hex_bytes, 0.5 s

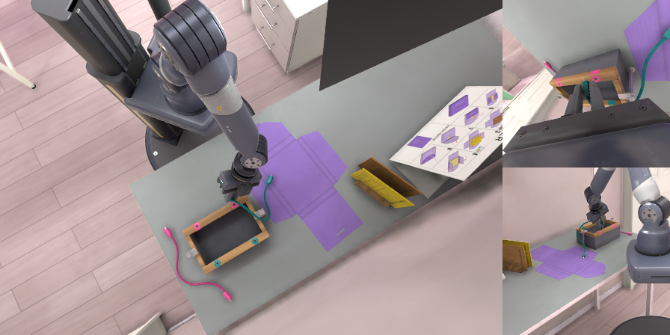R -67 997 85, -29 86 -43, 86 43 27, 16. Camera 1142, -1 99 17, 100 1 0

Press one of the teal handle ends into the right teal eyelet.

4E45DAA497C66BCC66FFF
